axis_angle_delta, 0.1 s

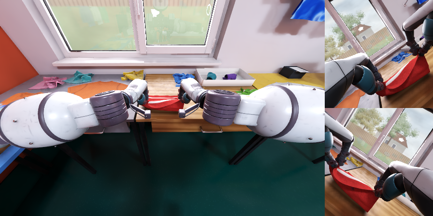R 700 -98 899, 53 10 -84, 83 14 54, 0, tips 21 48 154, 31 64 155, 6 62 154. L 699 88 895, 53 -8 -84, -83 14 -54, 0, tips 22 -44 154, 30 -63 155, 5 -61 155. Base. Head 0 42. Camera 266 0 1220, 74 0 -67, 0 -100 0

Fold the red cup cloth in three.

right position: 0.8 0.0 3.0; rotation: -0.13 0.99 0.00 4.0; thumb: 0.1 1.2 -0.4; index: -0.1 -1.1 -0.4; middle: 0.0 0.0 0.0
left position: 0.8 0.3 2.7; rotation: 0.12 0.99 0.00 4.0; thumb: 0.1 -1.4 -0.4; index: -0.1 0.9 -0.3; middle: 0.1 0.5 -0.2
base: 0.0 0.0 0.0
